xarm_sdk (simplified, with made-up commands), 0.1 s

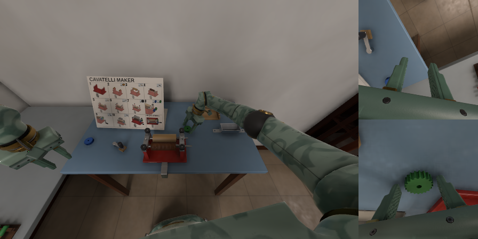R 574 -151 18, -11 41 -91, -96 -29 -1, 62. L 386 351 197, 0 -1 -100, -62 79 -1, 36. Base. Camera 144 -15 592, 66 -13 -74, -19 -98 0
right.set_servo_cartesian([574.2, -151.2, 18.1, -179.3, 25.1, -72.7])
right.set_gripper_position(479)
left.set_servo_cartesian([386.2, 351.1, 197.2, -179.5, -0.1, -142.0])
left.set_gripper_position(278)
base.move(0.0, 0.0, 0.0)

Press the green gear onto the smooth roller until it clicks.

right.set_servo_cartesian([574.6, -151.1, 16.6, -178.8, 24.9, -72.5])
right.set_gripper_position(170)
base.move(0.1, 0.0, 0.0)
